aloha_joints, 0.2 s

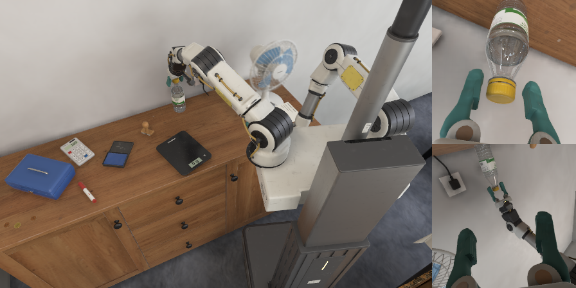R joints -11 74 23 117 -39 -83 -23, 362 164 939, 50 87 0, -87 50 0, 72. L joints 42 62 25 63 -33 36 17, 599 477 980, 37 20 -91, -47 88 0, 48. Torso joints 738. Camera -539 383 1839, 65 -5 -76, -10 -99 -2
[0.740, 1.080, 0.429, 1.100, -0.583, 0.624, 0.295, 0.67, -0.199, 1.296, 0.409, 2.043, -0.674, -1.448, -0.407, 0.99, 0.738]

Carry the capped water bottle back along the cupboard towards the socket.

[0.739, 1.080, 0.427, 1.100, -0.584, 0.626, 0.296, 0.77, -0.198, 1.295, 0.409, 2.043, -0.674, -1.448, -0.407, 0.99, 0.737]
